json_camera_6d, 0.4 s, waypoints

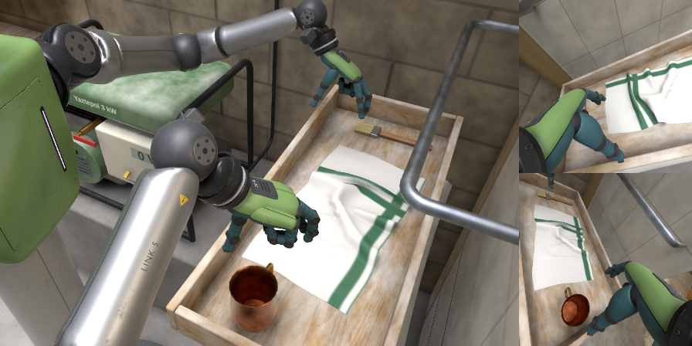R 13 96 643, -1 74 67, 97 -16 19, 96, tips 15 -12 123, 23 106 124, 6 106 125, -10 40 66, -21 39 60. L 188 -156 1042, -11 86 49, -95 -24 21, 96, tips 15 12 123, 23 -106 124, 6 -106 125, -10 -40 66, -21 -39 60. Camera 1627, 1 -74 -67
{"right": {"position": [0.013, 0.096, 0.643], "rotation": [-0.242, -0.649, 0.721, 0.970, -0.156, 0.185], "gripper": 0.096, "thumb": [0.015, -0.012, 0.123], "index": [0.023, 0.106, 0.124], "middle": [0.006, 0.106, 0.125], "ring": [-0.010, 0.040, 0.066], "little": [-0.021, 0.039, 0.060]}, "left": {"position": [0.188, -0.156, 1.042], "rotation": [-0.300, 0.445, -0.844, -0.947, -0.244, 0.208], "gripper": 0.096, "thumb": [0.015, 0.012, 0.123], "index": [0.023, -0.106, 0.124], "middle": [0.006, -0.106, 0.125], "ring": [-0.010, -0.040, 0.066], "little": [-0.021, -0.039, 0.060]}}

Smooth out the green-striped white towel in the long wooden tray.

{"right": {"position": [0.013, 0.096, 0.643], "rotation": [-0.242, -0.649, 0.721, 0.970, -0.156, 0.185], "gripper": 0.096, "thumb": [0.015, -0.012, 0.123], "index": [0.023, 0.106, 0.124], "middle": [0.005, 0.106, 0.125], "ring": [-0.010, 0.040, 0.066], "little": [-0.021, 0.039, 0.060]}, "left": {"position": [0.285, -0.105, 0.994], "rotation": [-0.585, 0.538, -0.607, -0.811, -0.372, 0.452], "gripper": 0.096, "thumb": [0.015, 0.012, 0.123], "index": [0.023, -0.106, 0.124], "middle": [0.006, -0.106, 0.125], "ring": [-0.010, -0.040, 0.066], "little": [-0.021, -0.039, 0.061]}}
